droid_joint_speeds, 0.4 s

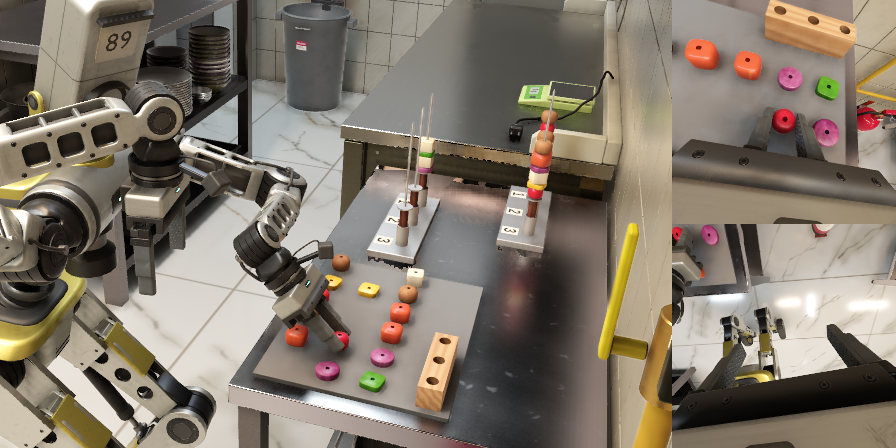R joints 7 129 27 114 -40 99 -144, 279 -292 276, 0 0 -100, 0 -100 0, 110. L joints 74 5 -82 98 -150 91 78, 498 -82 38, 70 -11 -71, -16 -99 0, 30. Torso joints 236. Base. Camera 603 -1158 812, -10 88 -46, 99 14 5

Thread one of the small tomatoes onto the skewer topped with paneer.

[0.00, 0.01, 0.00, 0.00, 0.00, 0.00, 0.00, 0.00, 0.38, 0.26, 0.18, 0.27, 0.45, 0.16, -0.07, 0.75, -0.001, 0.000, 0.000, 0.000]
